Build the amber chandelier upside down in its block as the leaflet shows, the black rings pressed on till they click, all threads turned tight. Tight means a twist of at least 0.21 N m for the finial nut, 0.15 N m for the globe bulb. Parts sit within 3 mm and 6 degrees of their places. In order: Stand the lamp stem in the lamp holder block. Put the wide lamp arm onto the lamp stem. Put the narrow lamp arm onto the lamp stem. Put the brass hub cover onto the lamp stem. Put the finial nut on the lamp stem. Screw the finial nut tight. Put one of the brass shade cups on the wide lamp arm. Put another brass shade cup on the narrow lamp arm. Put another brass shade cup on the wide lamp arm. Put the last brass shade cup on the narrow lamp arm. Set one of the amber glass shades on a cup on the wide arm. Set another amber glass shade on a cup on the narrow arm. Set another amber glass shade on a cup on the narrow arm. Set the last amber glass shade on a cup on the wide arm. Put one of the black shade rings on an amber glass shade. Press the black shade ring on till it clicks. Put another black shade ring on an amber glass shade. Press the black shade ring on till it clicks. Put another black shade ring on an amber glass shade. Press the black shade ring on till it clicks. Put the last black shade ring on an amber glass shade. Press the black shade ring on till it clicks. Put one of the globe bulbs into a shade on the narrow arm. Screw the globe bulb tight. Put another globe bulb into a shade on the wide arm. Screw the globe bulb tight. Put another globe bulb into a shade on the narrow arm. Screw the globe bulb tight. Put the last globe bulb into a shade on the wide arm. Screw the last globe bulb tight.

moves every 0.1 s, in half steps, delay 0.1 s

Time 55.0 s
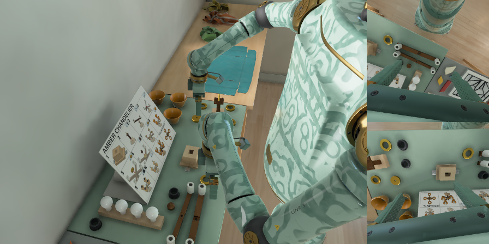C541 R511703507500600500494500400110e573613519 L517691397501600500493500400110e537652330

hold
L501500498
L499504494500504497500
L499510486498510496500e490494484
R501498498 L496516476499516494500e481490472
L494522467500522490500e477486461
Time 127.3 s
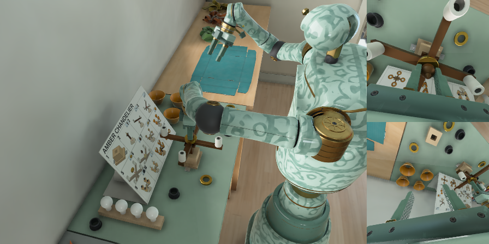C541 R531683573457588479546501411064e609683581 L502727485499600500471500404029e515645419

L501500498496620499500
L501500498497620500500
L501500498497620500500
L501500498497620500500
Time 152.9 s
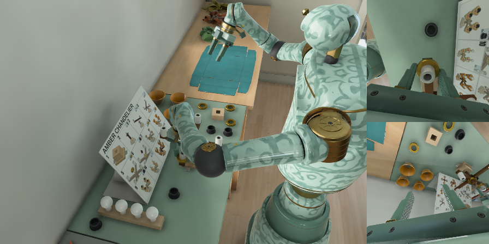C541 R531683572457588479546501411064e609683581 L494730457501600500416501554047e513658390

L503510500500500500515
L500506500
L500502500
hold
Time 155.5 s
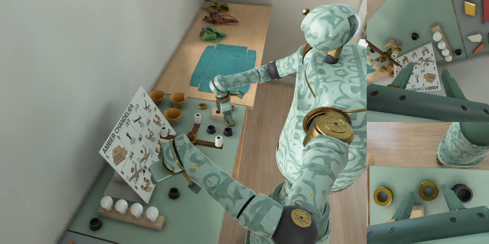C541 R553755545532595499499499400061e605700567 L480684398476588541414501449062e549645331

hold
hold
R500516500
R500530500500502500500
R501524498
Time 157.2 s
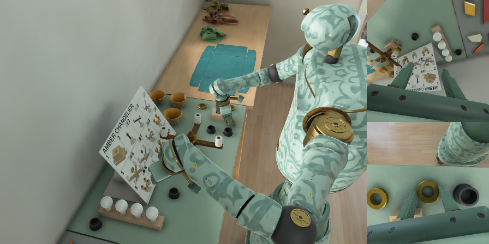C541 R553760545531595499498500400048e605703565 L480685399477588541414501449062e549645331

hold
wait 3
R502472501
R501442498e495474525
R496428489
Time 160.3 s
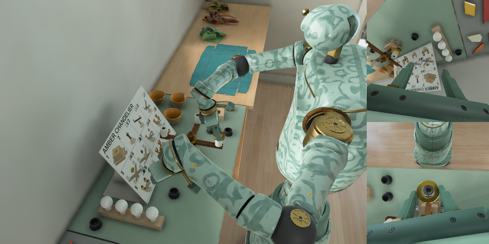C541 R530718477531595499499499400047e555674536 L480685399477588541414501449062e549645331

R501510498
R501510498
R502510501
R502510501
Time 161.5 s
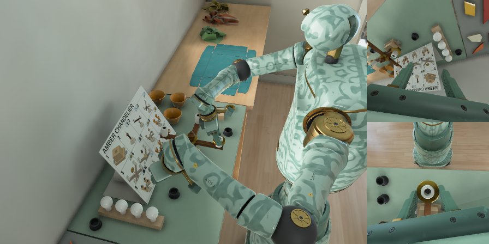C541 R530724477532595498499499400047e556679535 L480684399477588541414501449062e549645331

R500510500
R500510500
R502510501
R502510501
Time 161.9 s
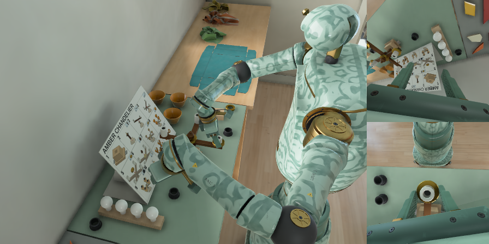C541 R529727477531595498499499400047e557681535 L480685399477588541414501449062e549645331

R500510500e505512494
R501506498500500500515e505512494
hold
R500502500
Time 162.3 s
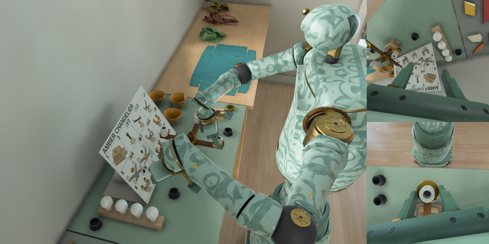C541 R530729477531595498499499400062e558683534 L480684399477588541414501449062e549645331

hold
hold
hold
hold
R502468501
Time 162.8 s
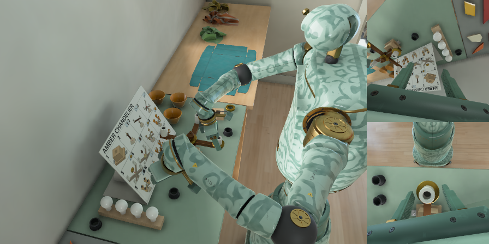C541 R529729477531595498499499400062e558683534 L480685399477588541414501449062e549645331

R502438501
R504430508502504501500
R506440521502510501500
R513460544500524503500e515478558
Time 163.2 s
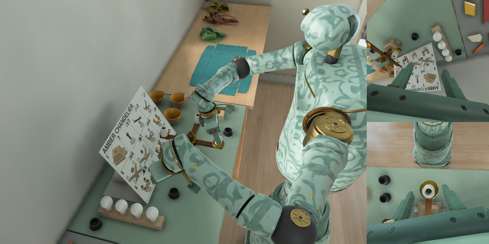C541 R530719478531595498498499400062e555675537 L480685399477588541414501449062e549645331

R520482570501536506503e538498583
R527504597501548508500e562512604
R532520613502558510500e583518611
R534536617505560509500e599524603
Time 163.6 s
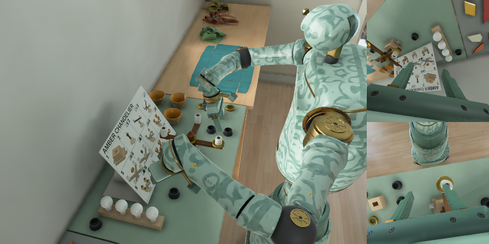C541 R533715492525597492473499404065e563673553 L480685399477588541414501449062e549645331

R532546616507560508500e606524589
R532552616508558506500e609520575
R534554617508558506503e612514565
R532552616509558508500e608504554
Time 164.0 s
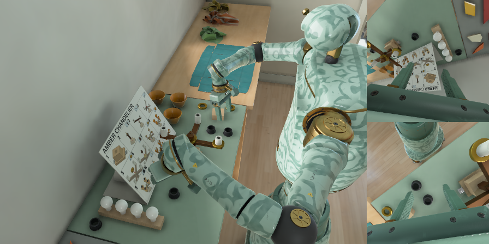C541 R540724517514598487434499425065e585678573 L480685399477588541414501449062e549645331

R532552619511558506500e603496545
R532550619512558504500e598488535
R532550619512558504500
R534550617510558503500
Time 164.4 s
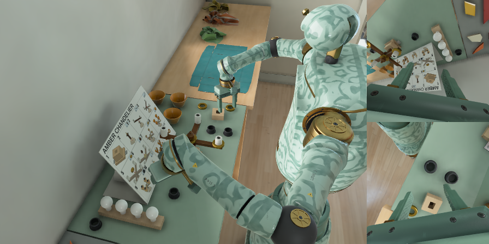C541 R547735542504599490409500460068e607677583 L480685399477588541414501449062e549645331

R535552616512558502503
R531552605510552500500
R525552587510542500500
R516550557507526501500
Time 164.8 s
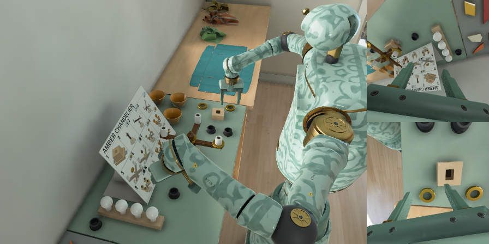C541 R554746566500600496400500501071e621673587 L480685399477588541414501449062e549645331

R510548529503514500500
R504530511503506500500
hold
hold
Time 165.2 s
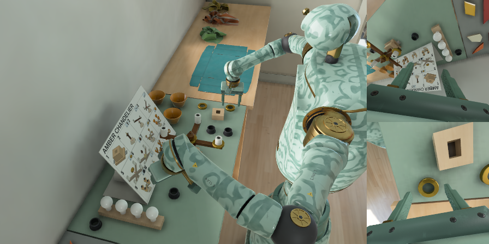C541 R556756575500600500401500514071e623675586 L480685399477588541414501449062e549645331

R501498498
hold
hold
R498516499
R498530499498498499500
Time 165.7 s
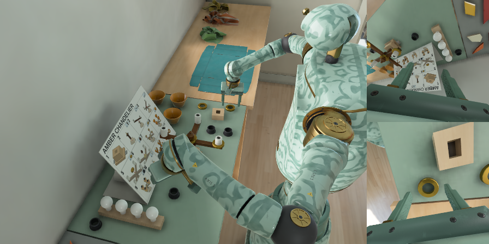C541 R556756575500600500401500514071e623675586 L480685399477588541414501449062e549645331

R500524497
R501510498500498500500
R502504501
R500504500
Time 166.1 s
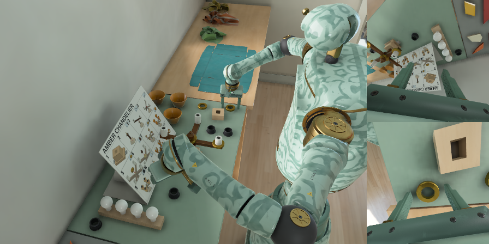C541 R556760574501600500401501513071e622678585 L480685399477588541414501449062e549645331

hold
hold
R501498498500500500460
R501498498500500500460
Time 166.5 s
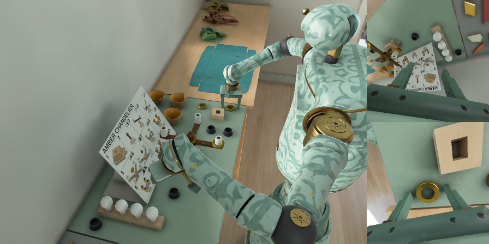C541 R556761574500600500401501513071e622678585 L480685399477588541414501449062e549645331

R502500501500500500460
R502500501499500502490
R500500500500500500490
R500500500500500500490
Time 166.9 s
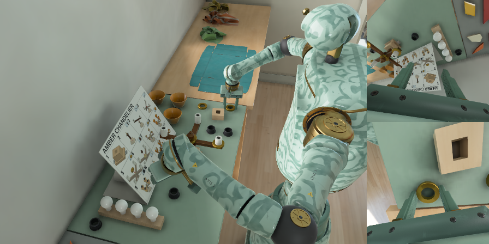C541 R556761574500600499401500513048e622678585 L480685399477588541414501449062e549645331

hold
hold
hold
hold
R500472497
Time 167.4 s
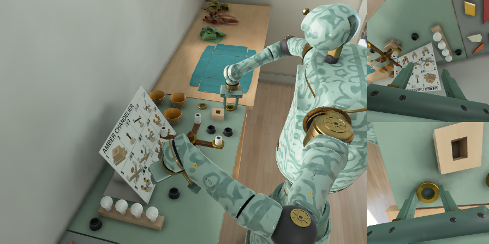C541 R556761574500600499401500513048e622678585 L480685399477588541414501449062e549645331

R497444495500498500500
R487428484500496500500
R476426470500492500500
R458430448500486500500
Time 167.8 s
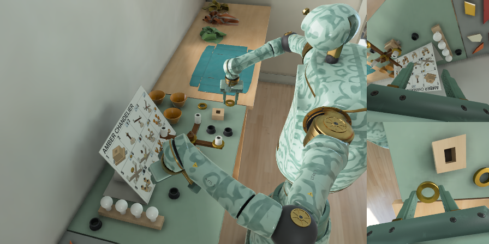C541 R554749572500600500401500511048e622674587 L480685399477588541414501449062e549645331

R443436428500482500500
R436440417500480500500
R436440414500478500500
R436440414500478500500
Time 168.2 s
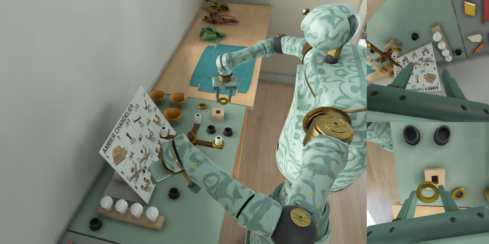C541 R542736557500600500400500497048e611675585 L480685399477588541414501449062e549645331

R434438413500478500500
R433438415500480500500
R434440416500480500500
R436444414499478502500
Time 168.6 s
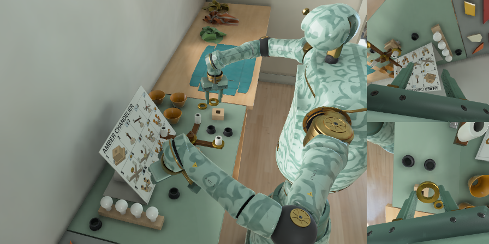C541 R528723538500600500402500482048e591675578 L480685399477588541414501449062e549645331

R436450414499478502500
R437466418499480502500e420490437
R444488426500482500500e435504434
R460510444500486500500
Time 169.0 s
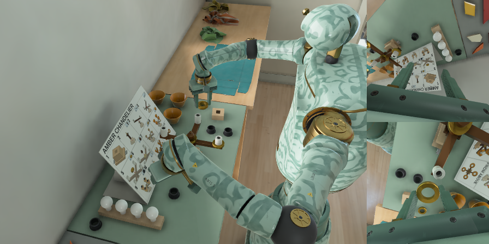C541 R514714521500600500406500467048e573670566 L480685399477588541414501449062e549645331

R475520464499492502500
R490518484
hold
hold
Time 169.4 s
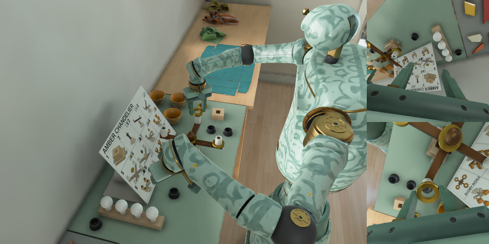C541 R509717514500600499408500462048e566673558 L480685399477588541414501449062e549645331

hold
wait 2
R501502498
R504504498
R504508498502498501500
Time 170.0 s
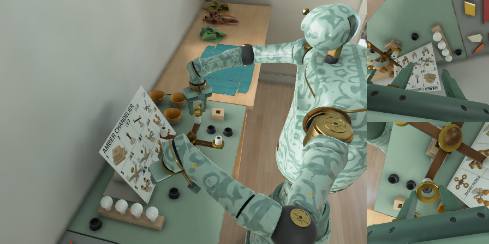C541 R510717514500600499408500462048e566673558 L480685399477588541414501449062e549645331

R503510500
R501510498500500500500
R501510498
R500510500
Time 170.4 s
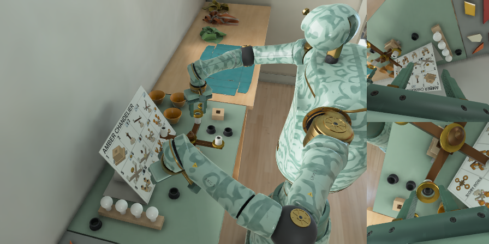C541 R510719514500600500408500461048e567675558 L480685399477588541414501449062e549645331

R502510501
R502510501
R502510501
R500510500
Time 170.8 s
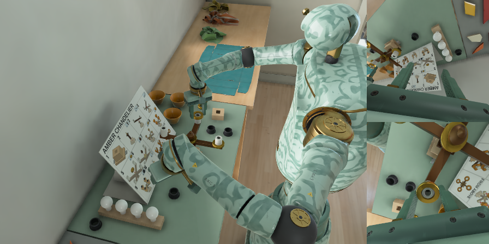C541 R510722514500600500408500461048e567676558 L480685399477588541414501449062e549645331

R501510498
R501510498
R502510501
R502510501
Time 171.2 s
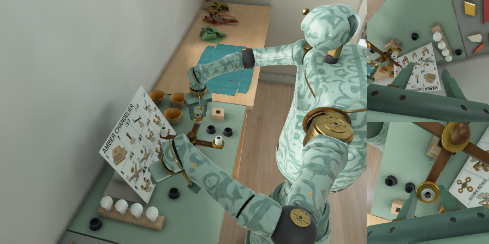C541 R510724514500600500408500461048e568677557 L480685399477588541414501449062e549645331

R500510500
R500510500
R500510500
R503510500
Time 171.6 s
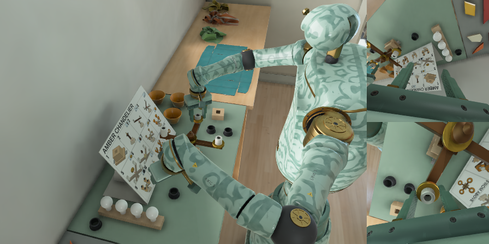C541 R510727514500600500408500461048e568679557 L480685399477588541414501449062e549645331

R503510500
R502510501
R500510500
R500508500500500500515
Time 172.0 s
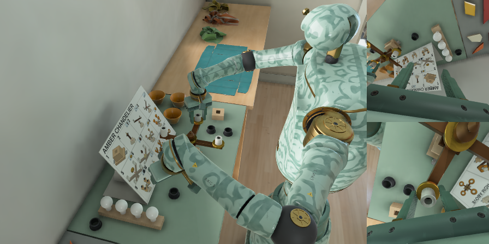C541 R510729514500600500408500462048e569680556 L480685399477588541414501449062e549645331

hold
hold
hold
hold
hold
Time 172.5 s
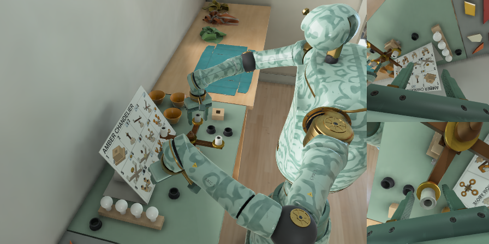C541 R510730514500600500408500462063e569681556 L480685399477588541414501449062e549645331

R500478500
R500456500
R500436500e488468508
R503432500
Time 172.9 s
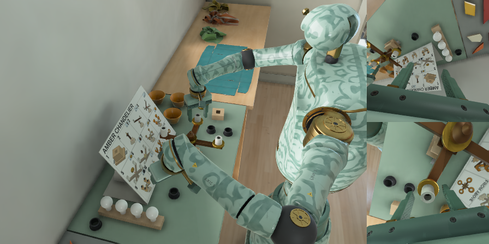C541 R510724514500600500408500461063e568678557 L480685399477588541414501449062e549645331

R503440500
R500456500
R500478500
R500492500
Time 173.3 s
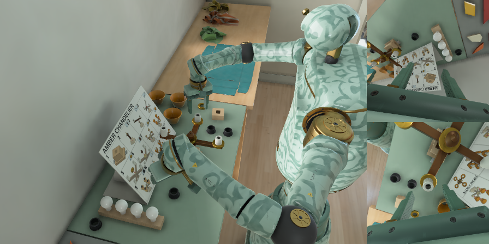C541 R510713514500600500408500461063e566671559 L480685399477588541414501449062e549645331

hold
hold
B501498504
B504494515
B508488531
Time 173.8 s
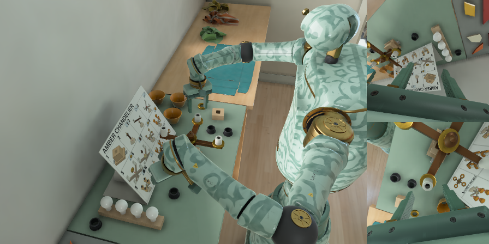C541 R509713513500600500408500461063e565670559 L480685398476588541415501448062e549645331

B512482546
B516477559
B518474567
B519472570
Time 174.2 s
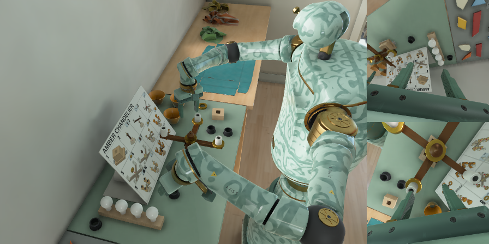C541 R498713506500600500415500448063e549670559 L486685387470588537423501436062e562645331

B519473569
B518475563
B515479553
B511484541
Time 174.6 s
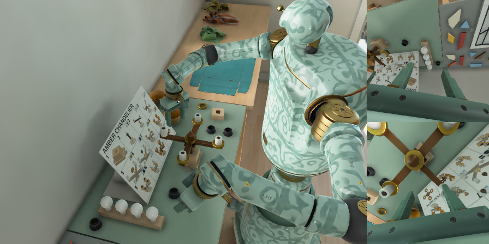C541 R485713493500600500427500432063e524670555 L496685375464588531437501422062e583645334

B506490525
hold
hold
hold
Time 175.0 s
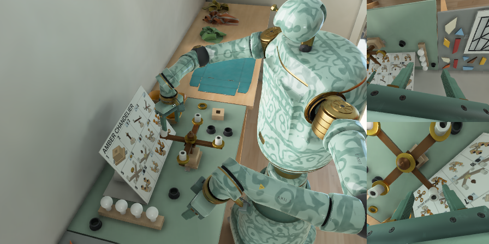C541 R482713489500600500431500428063e514670552 L500685371462588528442501419062e591645337

hold
hold
hold
hold
R513500529500506500500
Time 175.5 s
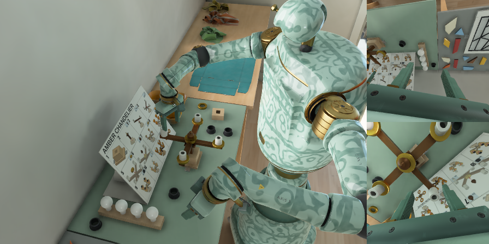C541 R482713489500600500431500428063e514670553 L500685371462588528442501419062e590645337

R526504560500512500500
R538506590500518500500
R545508609500520500503e549502604
R549518614500522500500e564506609
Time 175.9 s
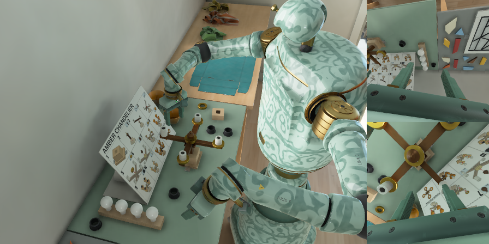C541 R486714500499600500425499433063e518670564 L500685371462588528442501419062e590645337

R549532614501524498500e573506603
R547548610501522498500e581510591
R545558609501522498500
R545562609501522498500
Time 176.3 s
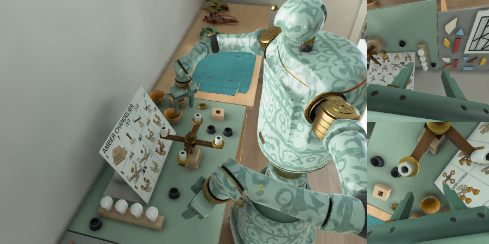C541 R496720524499600500416499446066e533672586 L500685371462588528442501419062e590645337

R547562607500522500503
R547562607500520500500
R547562607500520500500
R544560608500522500500
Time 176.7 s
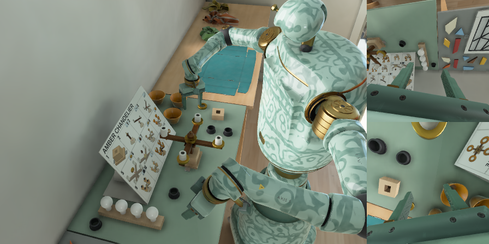C541 R506734547500600500408499460069e553669601 L500685371462588528442501419062e590645337

R544560605500522500500
R543558599501520498500
R541556592500518500500
R530548571500514500500
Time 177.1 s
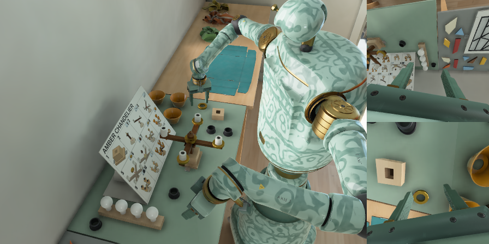C541 R515747569500600500403500475069e566660609 L500685371462588528442501419062e590645337

R519540546502510501500
R509524520
R503508505
R500498500
